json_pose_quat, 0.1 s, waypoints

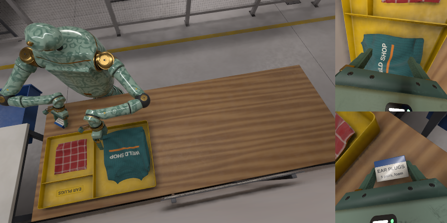R 378 -165 18, 53 -20 -82, -36 -93 0, 78. L 509 239 148, 37 2 -93, -91 -18 -37, 100. Base. Camera 735 685 1137, -42 -6 -91, -10 99 -3
{"right": {"position": [0.378, -0.165, 0.018], "rotation": [0.053, 0.938, -0.174, 0.294], "gripper": 0.078}, "left": {"position": [0.509, 0.239, 0.148], "rotation": [0.128, -0.756, 0.626, -0.142], "gripper": 0.100}, "base": [0.000, 0.000, 0.000]}

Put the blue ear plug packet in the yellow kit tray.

{"right": {"position": [0.378, -0.164, 0.018], "rotation": [0.050, 0.939, -0.175, 0.292], "gripper": 0.072}, "left": {"position": [0.509, 0.238, 0.148]}, "base": [-0.001, 0.000, 0.000]}
